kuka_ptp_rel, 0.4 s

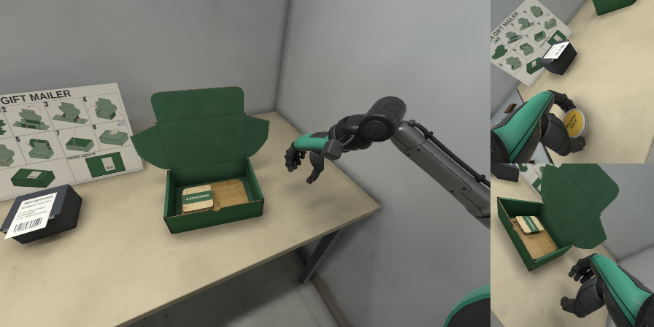R joints 23 58 -12 128 62 -79 11, 436 -220 153, -1 -1 -100, 87 49 -1, 41, tips 15 19 124, 21 75 125, 4 74 125, -13 76 122, -27 78 109. L joints -23 29 59 101 70 -85 -54, 258 572 17, -1 1 -100, -96 27 1, 53, tips 16 -13 124, 24 -81 125, 6 -81 125, -9 -41 57, -21 -41 52. Torso joints 293. Base. Head -10 38. Camera 118 -15 504, 72 -14 -68, -17 -99 1

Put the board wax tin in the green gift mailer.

R: GRIP(41.0)
L: PTP_REL {A1 -0.27, A2 3.16, A3 3.83, A4 3.72, A5 2.34, A6 -5.08, A7 4.98}
L: GRIP(38.1)
L: SET_ring({ring_x -0.9, ring_y -0.7, ring_z -0.7})
